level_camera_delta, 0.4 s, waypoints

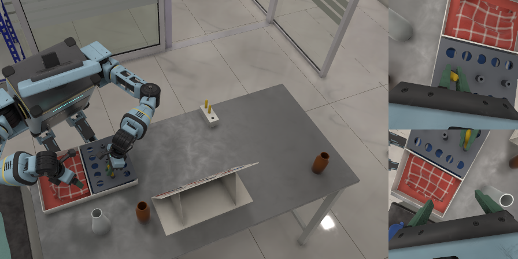R -451 1316 760, 12 96 24, 90 0 -44, 100. L -323 1411 864, -39 91 -17, -38 1 92, 13. Base. Camera 2361, 3 79 62, 100 -4 0

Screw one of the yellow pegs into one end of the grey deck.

R500500500 L496501498502500501487 B500500500
